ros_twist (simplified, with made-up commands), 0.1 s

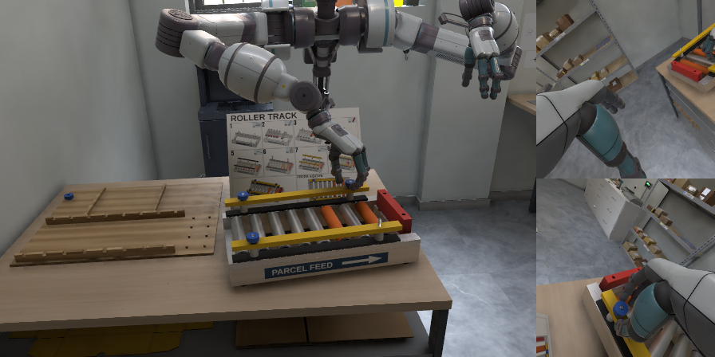R 708 -36 987, 2 4 -100, 75 66 4, 35, tips 22 30 153, 34 85 154, 9 85 154. L 524 379 1180, 0 0 -100, -100 0 0, 119, tips 21 14 152, 30 -130 154, 6 -130 154. Base. Camera 1812 -272 1512, -91 1 -42, 4 100 -5

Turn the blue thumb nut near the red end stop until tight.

right_twist: {linear: {x: 0.050, y: 0.065, z: -0.002}, angular: {x: 0.00, y: 0.00, z: 0.00}}
right_gripper: {position: 0.035}
right_thumb: {thumb_x: 0.000, thumb_y: 0.000, thumb_z: 0.000}
right_index: {index_x: 0.000, index_y: 0.000, index_z: 0.000}
right_middle: {middle_x: 0.000, middle_y: 0.000, middle_z: 0.000}
left_twist: {linear: {x: 0.000, y: 0.000, z: 0.000}, angular: {x: 0.00, y: 0.00, z: 0.00}}
left_gripper: {position: 0.119}
left_thumb: {thumb_x: 0.000, thumb_y: 0.000, thumb_z: 0.000}
left_index: {index_x: 0.000, index_y: 0.000, index_z: 0.000}
left_middle: {middle_x: 0.000, middle_y: 0.000, middle_z: 0.000}
cmd_vel: {linear: {x: 0.000, y: 0.000}, angular: {z: 0.00}}
